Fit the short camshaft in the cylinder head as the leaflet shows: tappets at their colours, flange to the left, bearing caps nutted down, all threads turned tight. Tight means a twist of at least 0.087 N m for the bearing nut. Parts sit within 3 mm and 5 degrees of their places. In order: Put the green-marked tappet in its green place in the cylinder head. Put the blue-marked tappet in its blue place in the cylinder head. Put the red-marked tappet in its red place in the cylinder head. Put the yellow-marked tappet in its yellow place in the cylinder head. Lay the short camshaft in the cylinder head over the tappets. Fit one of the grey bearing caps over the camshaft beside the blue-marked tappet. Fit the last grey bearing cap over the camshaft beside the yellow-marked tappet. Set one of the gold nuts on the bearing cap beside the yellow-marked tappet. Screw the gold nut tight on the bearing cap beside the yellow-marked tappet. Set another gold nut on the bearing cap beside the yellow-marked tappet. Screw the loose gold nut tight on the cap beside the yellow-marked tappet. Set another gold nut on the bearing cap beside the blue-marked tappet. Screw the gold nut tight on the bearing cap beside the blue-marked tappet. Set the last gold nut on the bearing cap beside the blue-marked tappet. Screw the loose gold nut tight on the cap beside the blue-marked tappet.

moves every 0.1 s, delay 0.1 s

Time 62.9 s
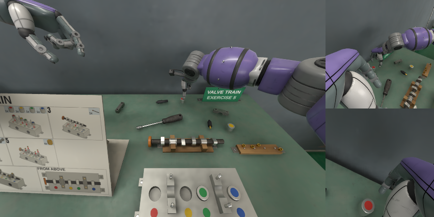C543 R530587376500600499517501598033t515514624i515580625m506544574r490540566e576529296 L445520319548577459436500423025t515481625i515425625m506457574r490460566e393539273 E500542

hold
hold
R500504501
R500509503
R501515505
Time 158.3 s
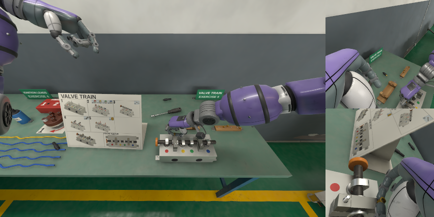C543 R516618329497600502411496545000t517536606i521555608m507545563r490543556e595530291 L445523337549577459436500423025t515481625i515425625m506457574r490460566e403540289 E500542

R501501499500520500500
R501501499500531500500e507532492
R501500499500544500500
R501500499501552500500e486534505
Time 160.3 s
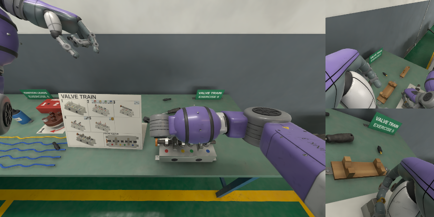C543 R516618328503600504571495570000t518536606i521555608m507545563r490543556e570562298 L445523337549577459436500423025t515481625i515425625m506457574r490460566e403541289 E500542

R499500500499498500500t501503499i500497499e501516493
R499500500499496500500t499500500i501500500e503508495
R500500499499489499500t499499500i502501500
R500500500499481499500t500498500i501501499
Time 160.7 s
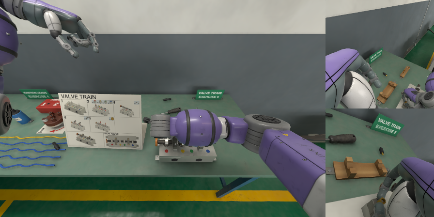C543 R516618328503600504569495572000t518535606i520556609m507545563r490543556e571567295 L445523337549577459436500423025t515481625i515425625m506457574r490460566e403541289 E500542

R501500500499470500500t500497501i500502499
R501500500499461500500t500494499i500506499m500500501r500500501
R501499500500455500500t500496500i498508500m500499505r500499505e541478488
R501500501500451500500t500498500i498505500m500498507r500497506
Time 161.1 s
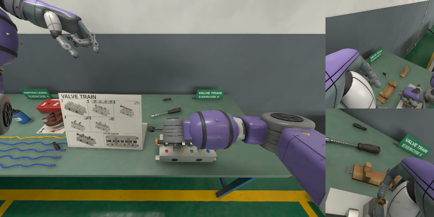C543 R516618329502600504529495596007t518530606i521561608m507545563r490543556e580563293 L445523337549577459436500423025t515481625i515425625m506457574r490460566e403541289 E500542

R501500501500450501500i498502500m500499507r500498507
R501501501499449501500i498500500m500500506r500499505e536475483
R500500501499449501500m500501504r500500504
R500500501499450500500
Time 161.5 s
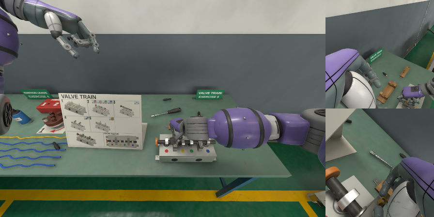C543 R516618329499600504460496591009t518529607i518564608m507543572r490540564e596553287 L445523337549577459436500423025t515481625i515425625m506457574r490460566e403541289 E500542

R500499502500459501500m500500501e506470501
R500499502500469501500m500500501
R500499501499475501500
R500500501499476500500
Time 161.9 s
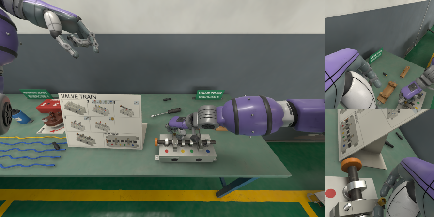C543 R515618329497600503418496557009t518530606i518564608m507544574r490540566e600541286 L445523337549577459436500423025t515481625i515425625m506457574r490460566e403541289 E500542

R500499502500477500500e490485508
R499500502501478500500e497508502
R499500500500477501500e502525497
R500501499499477500500e501531497
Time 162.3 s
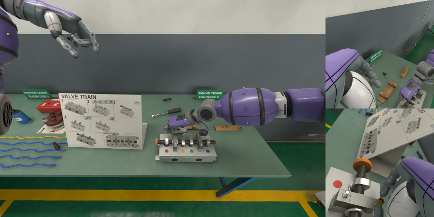C543 R515618330496600502404496528009t518530606i518564608m507544574r490540566e597536289 L445523337549577459436500423025t515481625i515425625m506457574r490460566e403540289 E500542

R500499500500473500500
R499501499500462500500
R498500500500454500500
R497500499500450500500
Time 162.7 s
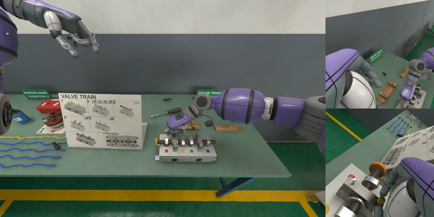C543 R515618329496600499401496483009t518530606i518564608m507544574r490540566e594547290 L445523337548577459436500423025t515481625i515425625m506457574r490460566e403541289 E500542

R498500499500450500500
R499500499500449500500e451502522
R499500499500449500500
R499500499500450499500e448494517
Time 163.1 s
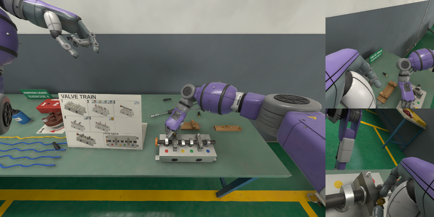C543 R514618329496600497436495423009t518530606i518564608m507544574r490540566e577551298 L445523337548577459436500423025t515481625i515425625m506457574r490460566e403541289 E500542

R500501499500450498500
R501500500501452498500e455492509
R501501499501458499500
R501501500501466499500
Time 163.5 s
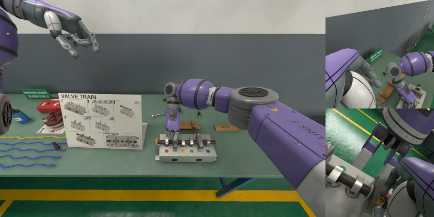C543 R514618328499600495490495401009t518530606i518564608m507544574r490540566e558550304 L445523337548577459436500423025t515481625i515425625m506457574r490460566e403541289 E500542

R501501500501478499500
R501500501501489499500
hold
hold
